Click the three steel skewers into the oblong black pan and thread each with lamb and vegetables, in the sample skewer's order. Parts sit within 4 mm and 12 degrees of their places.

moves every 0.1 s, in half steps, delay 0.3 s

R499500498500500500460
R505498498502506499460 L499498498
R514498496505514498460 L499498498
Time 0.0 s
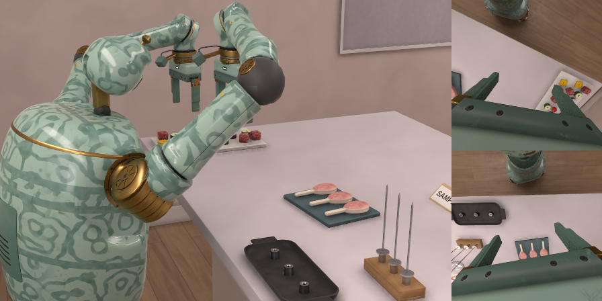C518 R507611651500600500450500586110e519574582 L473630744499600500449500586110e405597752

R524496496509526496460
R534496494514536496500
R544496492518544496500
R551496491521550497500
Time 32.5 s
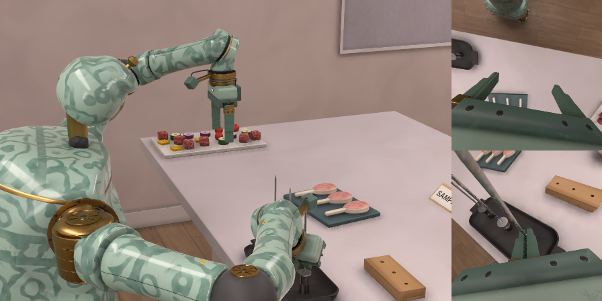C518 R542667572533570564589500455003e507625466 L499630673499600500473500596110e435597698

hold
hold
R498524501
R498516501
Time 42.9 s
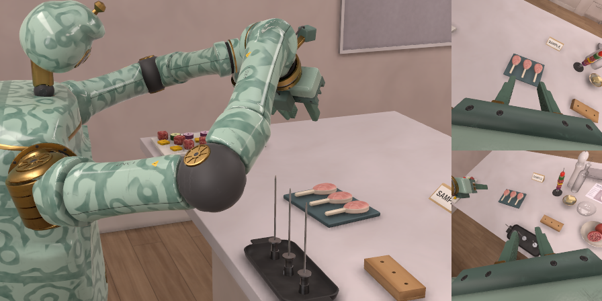C518 R538587564536571561586500449034e493581470 L535613656558571541557501418046e456592685

B460514424
L498498501 B459514421
B459515421
B460514424
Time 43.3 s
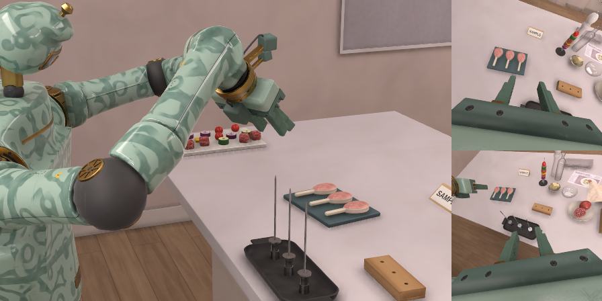C518 R520587540547571553575500434034e460581457 L535613632564571529541501409046e463592675

B462513428
B466512434
B470510442
R503500501 B475508452
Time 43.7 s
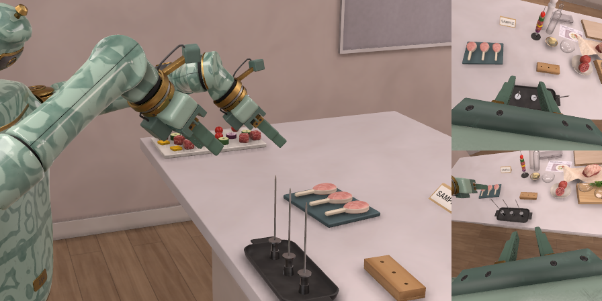C518 R493587517558571541558500418034e415581450 L528612602569571514519501402046e468592661

B481506464
B487504475
B493502487
hold
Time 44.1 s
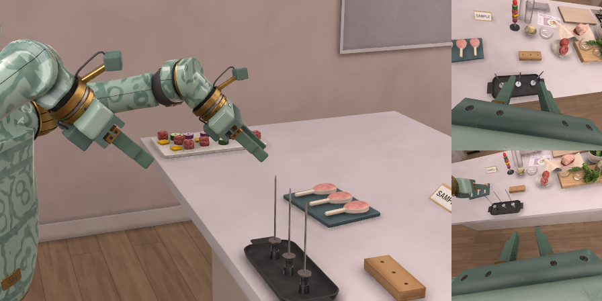C518 R469587504564571530543500410034e381581451 L519612582571571502501501400046e470592650

hold
hold
hold
hold
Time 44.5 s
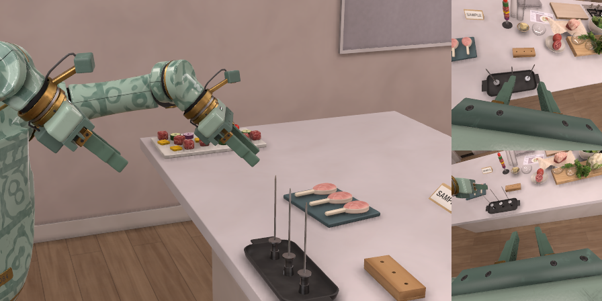C518 R462587501566571527538500408034e372581453 L516612576571571498496501400046e470592647

L501520502501494497500
L504544505501488493500
L506570508502482490500
L506588513501476488500
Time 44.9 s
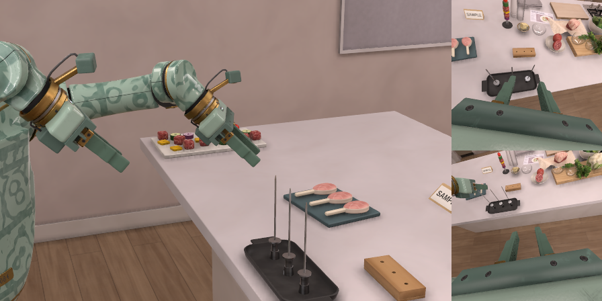C518 R463587501565571527538500408034e372581452 L516612577571571498496501400046e470592647

L507598512501474487500
L507602512502474484500
L507602512503474486500
L506598513503474486500
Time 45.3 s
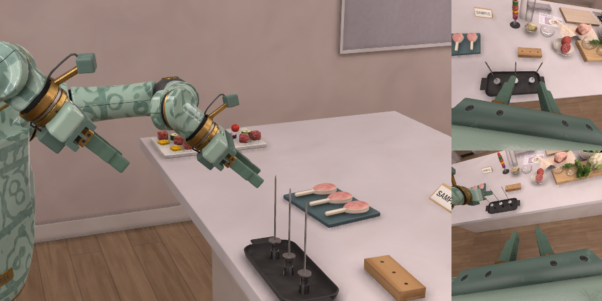C518 R463587501565571527538500408034e372581452 L518626578575566508509502400046e471598645

L514596516501476488500
L521592517501480488500
L525570517501486493500
L526546515500494496500
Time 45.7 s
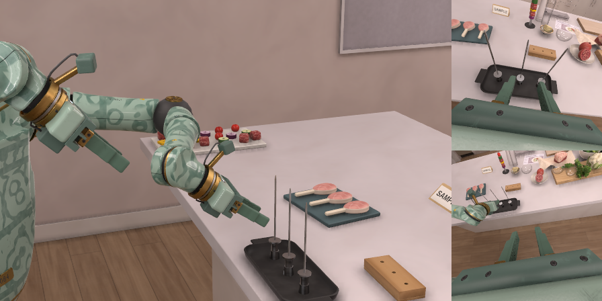C518 R463587501565571527538500408034e372581452 L519648581578558524528501404046e471609639

L517520510499498498500
L506506504
hold
hold
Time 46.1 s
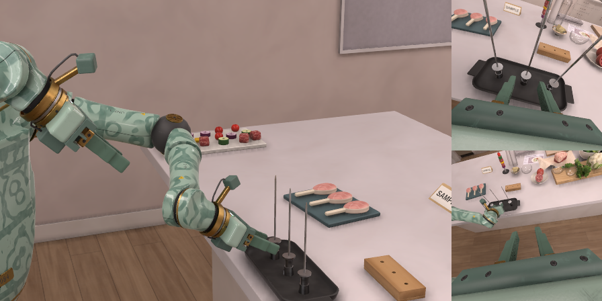C518 R463587501565571527538500408034e372581452 L525663584578553533539500408046e470617636

hold
hold
L504518505
L512536508
L519542509500502500500
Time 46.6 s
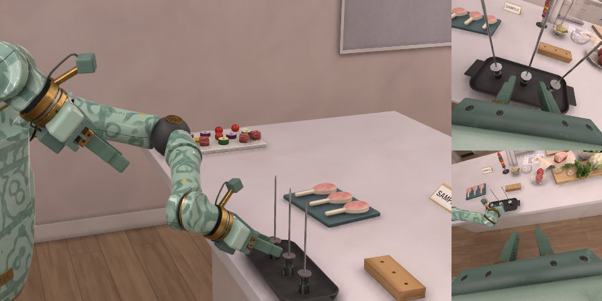C518 R463587501565571527538500408034e372581452 L525664585578553533539500408046e470617636

L524534511
L527528512
L527522512
L524518511
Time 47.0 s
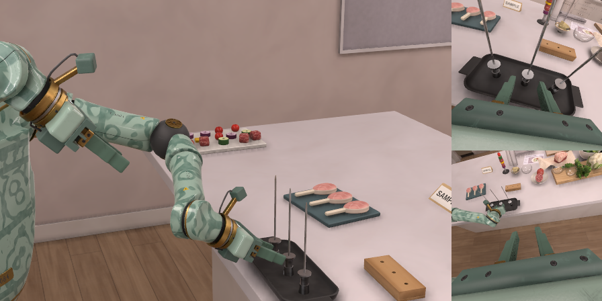C518 R463587501565571527538500408034e372581452 L528670586578553533538500408046e470620635

L522516510
L513510505
hold
hold
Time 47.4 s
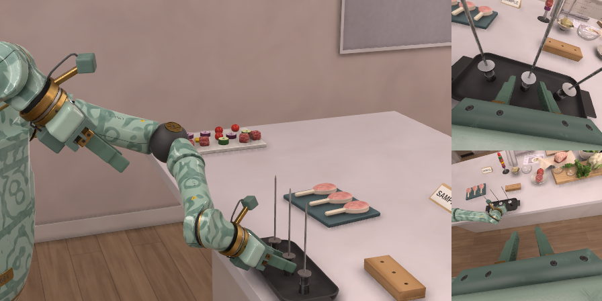C518 R463587501565571527538500408034e372581452 L534675588579553532538500408046e469621635

L498498501
hold
L498504501
L498508501
L497508499
hold
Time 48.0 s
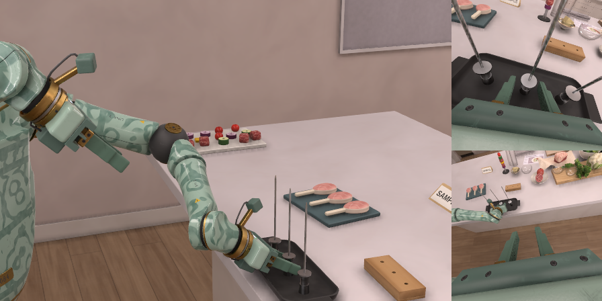C518 R463587501565571527538500408034e372581452 L536677589579553532538500407046e469621635

L498500501
hold
L498498501500500500460
L498498501500500500460
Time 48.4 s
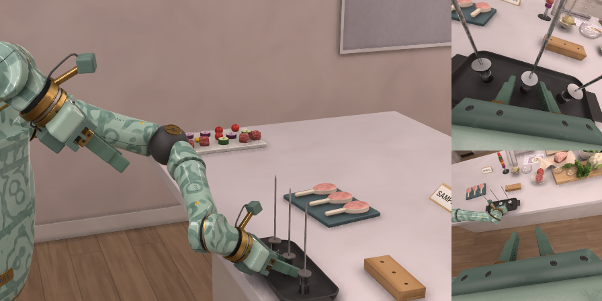C518 R463587501565571527538500408034e372581452 L535678589579553532538500407046e469622634

L500498500500500500469
hold
hold
hold
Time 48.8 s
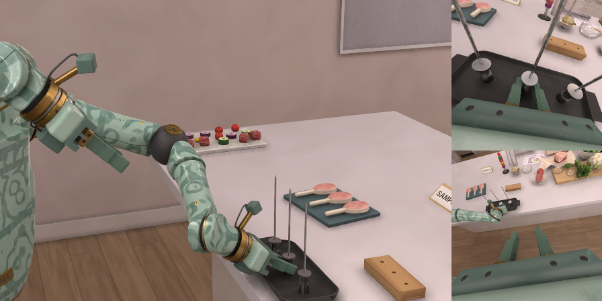C518 R463587501565571527538500408034e372581452 L535678589579553532538500407020e469622634

hold
B498503500
B495507500
B492511500
B489514500
B486518501
B483522501
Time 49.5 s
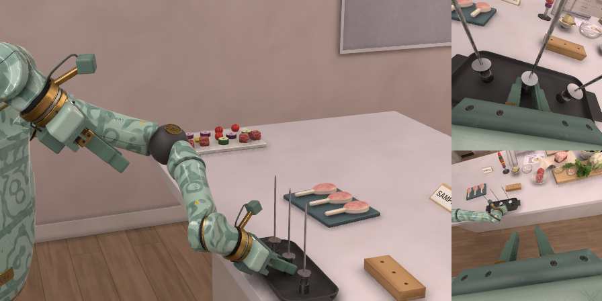C518 R462587502565571527538500408034e372581454 L535678589579553531537499407021e469622635

B481525501
B478528500
B476532500
B474535500
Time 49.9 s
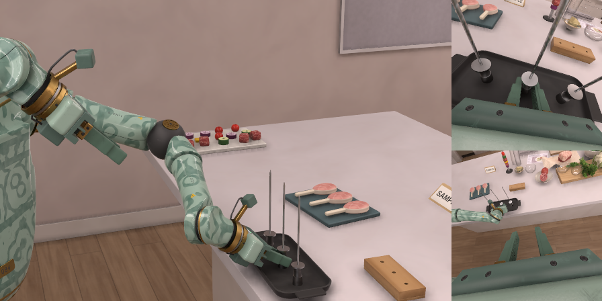C518 R460587512565571527538500408034e370581463 L533678599579553531537499407021e467622644

B472537500
B470538500
B469540500
B468543500
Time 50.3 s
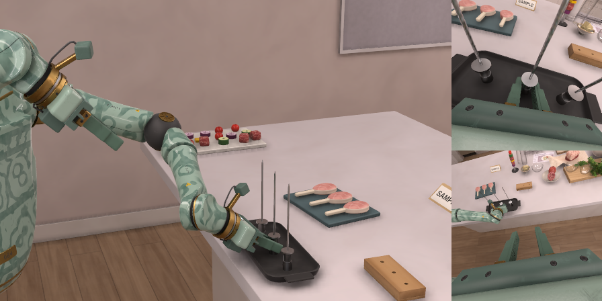C518 R457587530565571527538500408034e366581479 L529678617579553531537499407021e463622661

B467544500
L499498512 B466545500
B465546500
B465547499
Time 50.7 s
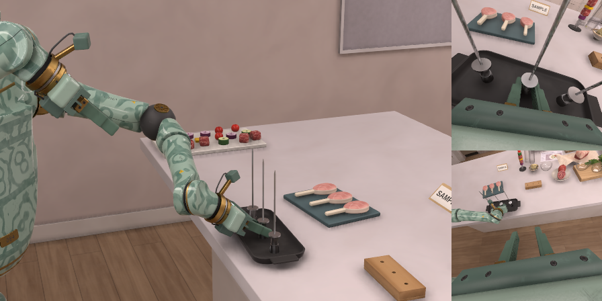C518 R452587551565571527538500408034e361581500 L524678638579553531537499407021e459622681

B465546499
B465546500
L500498509 B466545500
B467544500
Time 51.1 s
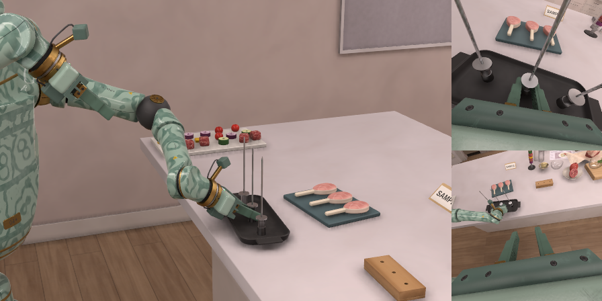C518 R446587575565571527538500408034e356581524 L519678662579553531537499407020e454622705

B468542500
B469541500
B470539500
B471537500
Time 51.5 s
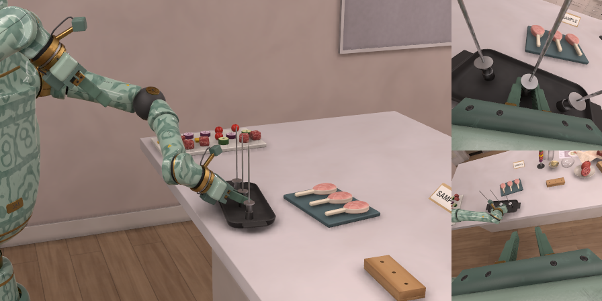C518 R441587598565571527538500408034e351581547 L514678686579553532538500407020e448622729

B473535500
B476532500
B479529500
B481526500
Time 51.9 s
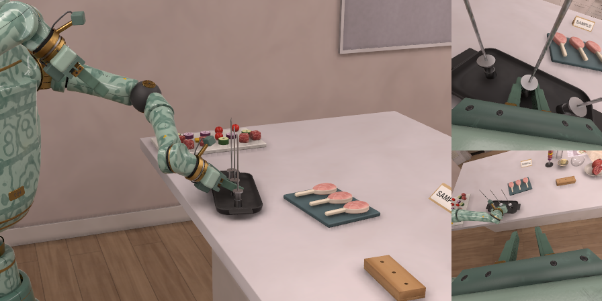C518 R437587618565571527538500408034e346581568 L510678706578553532538500407019e444622749

B483522500
B485518500
B488515500
B492512500
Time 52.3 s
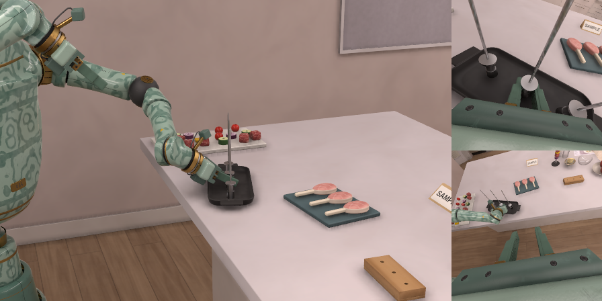C518 R434587633565571527538500408034e343581584 L507679720579553531537499407019e441622765

B495507500
B497503500
hold
hold
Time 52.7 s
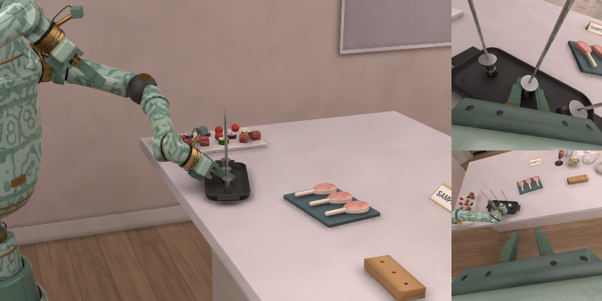C518 R432587640565571527538500408034e341581592 L505679727579553531537499407019e439622773

hold
L498498501500500500500
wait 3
L498498501500500500527
hold
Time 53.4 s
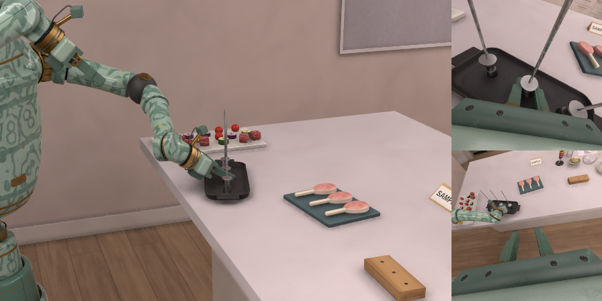C518 R432587641565571527538500408034e341581593 L505679728579553532537500407019e438622774

hold
hold
hold
L490492498
L474480492
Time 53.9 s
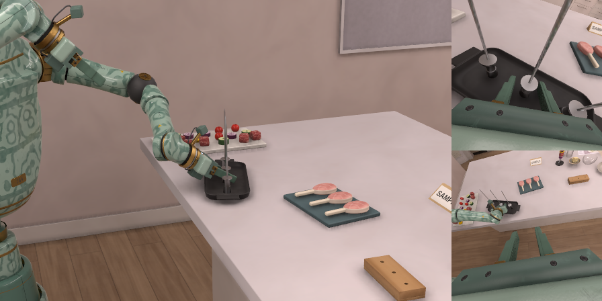C518 R432587641565571527538500408034e341581593 L505678728579553532537500407046e439622774

L458460483
L445440478
L453420481
L469404489
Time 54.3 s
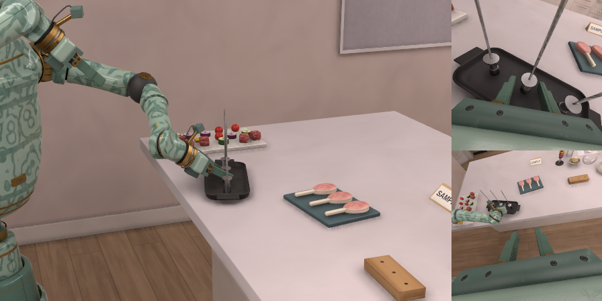C518 R432587641565571527538500408034e341581593 L501676727579553531537500407046e439622775

L482398495e509456507
L488396497e509450505
L488394497
L488392497
